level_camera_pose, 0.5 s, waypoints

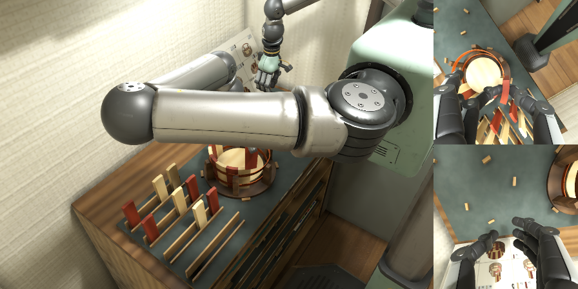R 167 752 1119, 0 100 0, -69 0 -73, 24, tips 0 -22 145, 23 20 146, 0 20 146, -23 20 146. L 66 685 720, 27 95 18, 23 11 -97, 5, tips 0 13 144, 23 -79 145, 0 -10 146, -23 -84 143. Base. Camera 951, -4 68 73, 100 5 0
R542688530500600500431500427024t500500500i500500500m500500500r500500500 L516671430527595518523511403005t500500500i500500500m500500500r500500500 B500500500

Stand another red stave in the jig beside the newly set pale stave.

R542688530500600500431500428024 L522672438521595524547512413000t500489495m500519491r500495496
